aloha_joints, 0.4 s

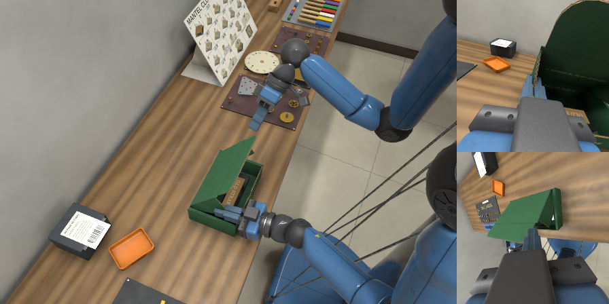R joints 4 -4 123 34 -103 12, 438 -118 1056, 24 53 -81, 1 -84 -54, 0. L joints -37 -20 87 -107 -40 119, 448 109 934, 99 2 -14, 2 -100 2, 6. Torso joints 817. Base. Camera 270 501 1806, 22 -54 -81, -92 -38 1
[-0.645, -0.354, 1.510, -1.862, -0.692, 2.077, 0.06, 0.067, -0.075, 2.153, 0.593, -1.790, 0.214, 0.00, 0.817, 0.000, 0.000, 0.000]

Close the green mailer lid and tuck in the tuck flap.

[-0.646, -0.352, 1.507, -1.866, -0.696, 2.081, 0.00, 0.028, 0.081, 1.993, 0.795, -1.936, 0.385, 0.00, 0.816, 0.000, 0.000, 0.000]
